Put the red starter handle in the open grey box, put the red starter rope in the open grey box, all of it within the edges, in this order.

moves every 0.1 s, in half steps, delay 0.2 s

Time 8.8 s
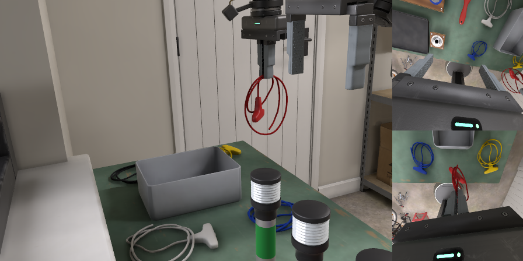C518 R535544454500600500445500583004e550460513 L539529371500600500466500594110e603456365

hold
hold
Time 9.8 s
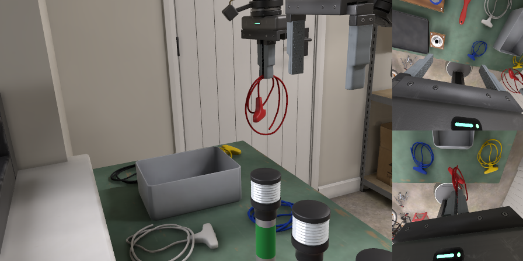C518 R535544454500600500445500583004e550460513 L539529371500600500466500594110e603456365

hold
hold
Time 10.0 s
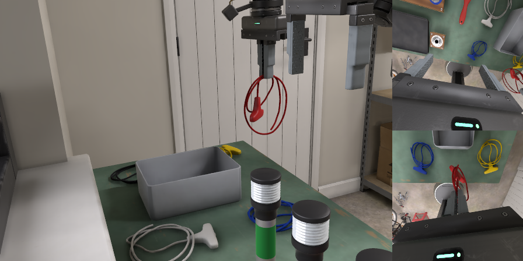C518 R535544454500600500445500583004e550460513 L539529371500600500466500594110e603456365

hold
hold
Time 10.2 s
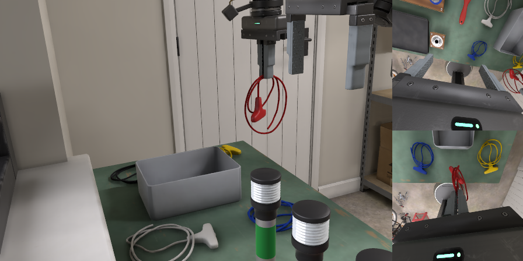C518 R535544454500600500445500583004e550460513 L539529371500600500466500594110e603456365

hold
hold
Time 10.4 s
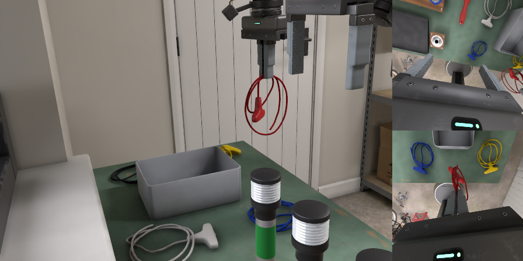C518 R535544454500600500445500583004e550460513 L539529371500600500466500594110e603456365

hold
hold
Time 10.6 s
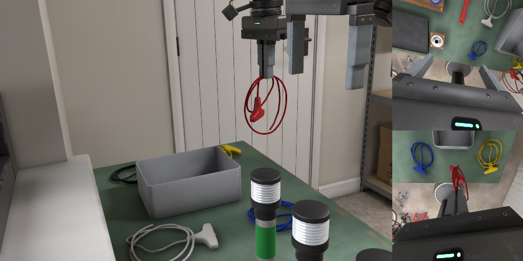C518 R535544454500600500445500583004e550460513 L539529371500600500466500594110e603456365

hold
hold
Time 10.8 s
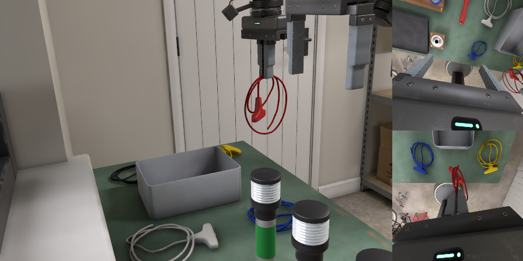C518 R535544454500600500445500583004e550460513 L539529371500600500466500594110e603456365

hold
hold
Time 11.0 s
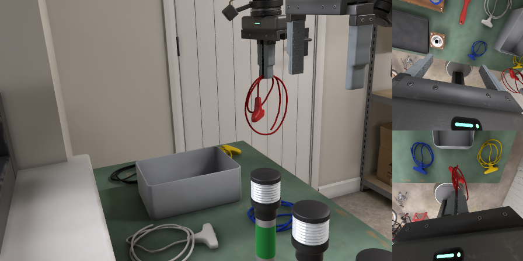C518 R535544454500600500445500583004e550460513 L539529371500600500466500594110e603456365

hold
hold
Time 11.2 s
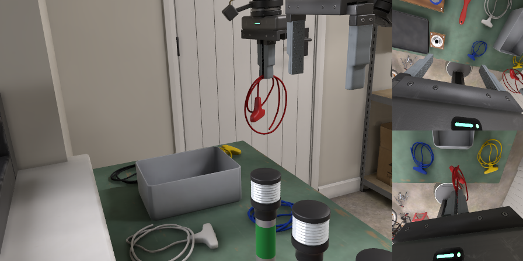C518 R535544454500600500445500583004e550460513 L539529371500600500466500594110e603456365

hold
hold
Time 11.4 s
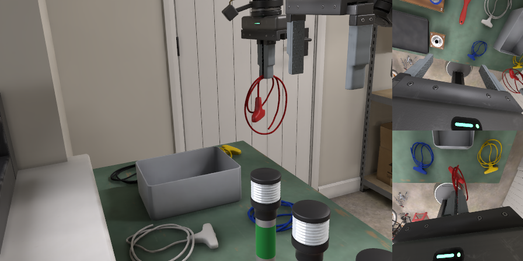C518 R535544454500600500445500583004e550460513 L539529371500600500466500594110e603456365

hold
hold
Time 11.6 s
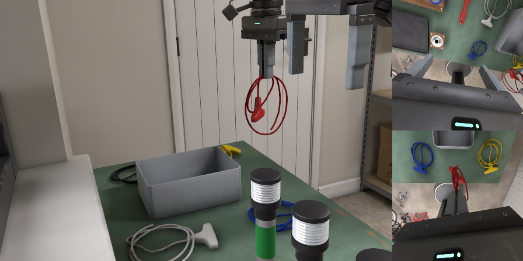C518 R535544454500600500445500583004e550460513 L539529371500600500466500594110e603456365

hold
hold
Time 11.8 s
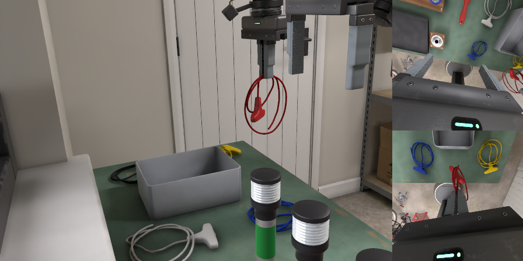C518 R535544454500600500445500583004e550460513 L539529371500600500466500594110e603456365

hold
hold
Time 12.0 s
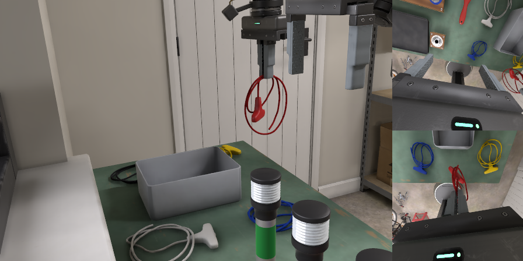C518 R535544454500600500445500583004e550460513 L539529371500600500466500594110e603456365

hold
hold
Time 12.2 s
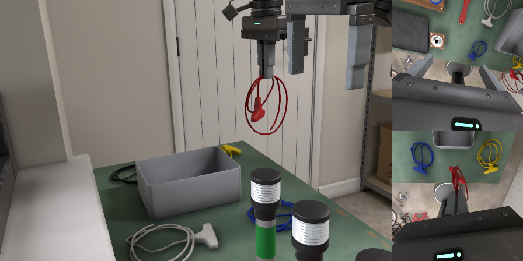C518 R535544454500600500445500583004e550460513 L539529371500600500466500594110e603456365

hold
hold
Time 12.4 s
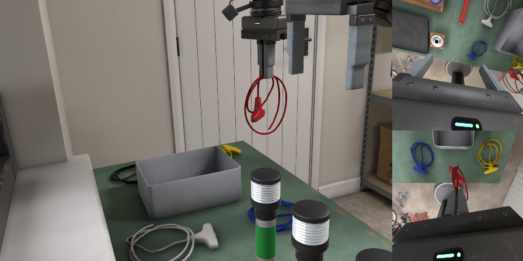C518 R535544454500600500445500583004e550460513 L539529371500600500466500594110e603456365

hold
hold
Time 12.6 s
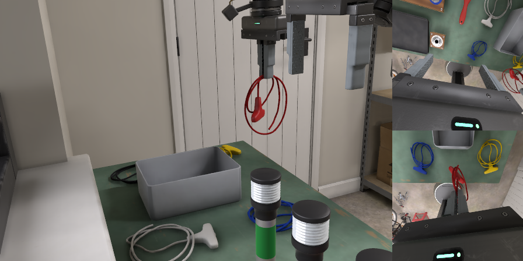C518 R535544454500600500445500583004e550460513 L539529371500600500466500594110e603456365

hold
hold
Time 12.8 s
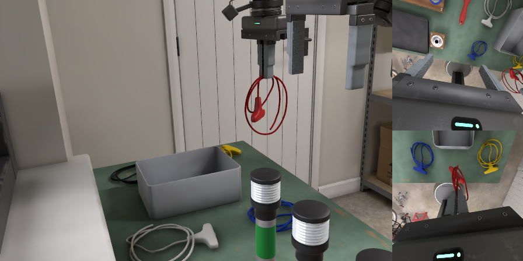C518 R535544454500600500445500583004e550460513 L539529371500600500466500594110e603456365

hold
hold
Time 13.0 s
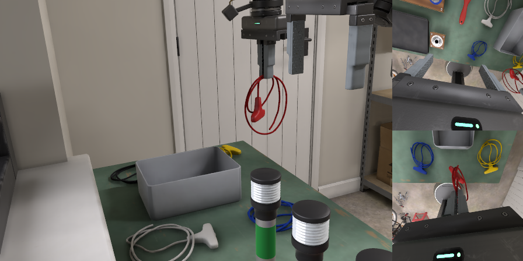C518 R535544454500600500445500583004e550460513 L539529371500600500466500594110e603456365

hold
hold
